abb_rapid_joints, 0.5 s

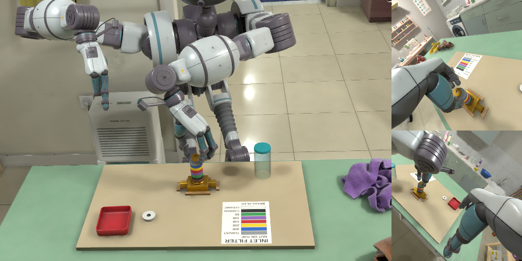R joints 43 107 20 118 98 -73 34, 603 -437 292, 0 0 -100, 100 0 0, 83, tips 21 -14 152, 22 126 154, 8 54 93. L joints 146 -3 -100 73 79 -103 115, 806 -193 146, 0 1 -100, -71 -70 0, 38, tips 21 -28 153, 34 -86 154, 9 -88 154. Torso joints 275. Camera 2145 -396 1103, -83 13 -54, 20 98 -8
T_ROB_R: MoveAbsJ [43.4,107.2,19.5,117.7,98.3,-72.9,33.7], vmax, fine, tool0;
T_ROB_R: g_MoveTo 83.2;
T_ROB_R: Set_thumb [21.4,-13.8,151.8];
T_ROB_R: Set_index [21.8,125.5,154.1];
T_ROB_R: Set_middle [8.4,54.2,92.8];
T_ROB_L: MoveAbsJ [146.2,-2.9,-100.2,73.0,79.0,-103.0,114.9], vmax, fine, tool0;
T_ROB_L: g_MoveTo 38.5;
T_ROB_L: Set_thumb [21.3,-28.2,152.6];
T_ROB_L: Set_index [33.7,-86.1,154.3];
T_ROB_L: Set_middle [9.0,-88.2,154.5];
Set_torso [275.3];

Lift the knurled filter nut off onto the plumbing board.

T_ROB_R: MoveAbsJ [43.3,107.3,19.5,117.6,98.3,-72.9,33.7], vmax, fine, tool0;
T_ROB_R: g_MoveTo 83.1;
T_ROB_R: Set_thumb [21.2,-13.5,151.9];
T_ROB_R: Set_index [21.6,129.5,152.5];
T_ROB_R: Set_middle [8.4,54.6,92.6];
T_ROB_L: MoveAbsJ [140.7,11.9,-92.1,88.3,70.6,-75.4,67.2], vmax, fine, tool0;
T_ROB_L: g_MoveTo 34.8;
T_ROB_L: Set_thumb [21.3,-31.1,153.4];
T_ROB_L: Set_index [33.7,-85.1,154.3];
T_ROB_L: Set_middle [9.0,-85.7,154.2];
